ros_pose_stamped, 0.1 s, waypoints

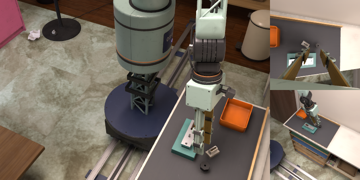R 476 -552 106, 17 -24 -95, -12 -97 22, 52. Base. Camera 546 -1182 976, -31 62 -72, 90 44 -1
pose: {position: {x: 0.4761, y: -0.5523, z: 0.1064}, orientation: {x: 0.987, y: -0.050, z: 0.093, w: 0.118}}
gripper: {position: 0.0516}
base: {forward: 0.0000, left: 0.0000, turn_left: 0.000}

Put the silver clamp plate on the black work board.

pose: {position: {x: 0.4655, y: -0.5400, z: 0.1087}, orientation: {x: 0.958, y: -0.214, z: 0.121, w: 0.147}}
base: {forward: 0.0000, left: -0.0005, turn_left: 0.000}
